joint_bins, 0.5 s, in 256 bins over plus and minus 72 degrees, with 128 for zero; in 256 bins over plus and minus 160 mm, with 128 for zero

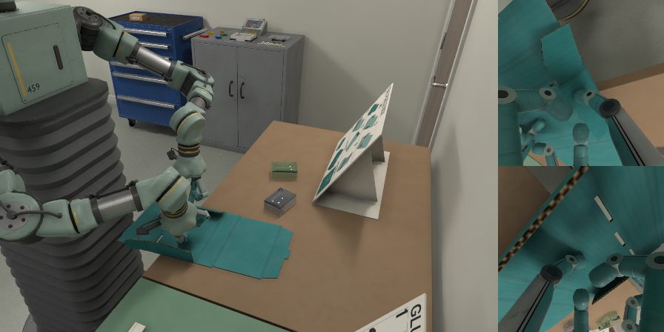R joints 47 18 -56 79 100 -103 -32, 489 -27 16, -14 38 -91, -33 85 41, 10, tips 0 0 147, 17 9 108, -16 10 109. L joints 56 29 -77 104 94 -102 19, 440 88 32, 2 -13 -99, -11 99 -13, 10, tips 0 -1 146, 16 -10 108, -16 -10 108. Torso joints 488. Base. Camera 926 -646 688, -32 79 -53, 92 38 1

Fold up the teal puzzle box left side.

128 128 128 129 128 128 129 31 128 128 128 128 128 128 128 128 128 113 149 145 138 121 155 111 26 128 129 128 128 128 128 128 128 128 128 128 128 128
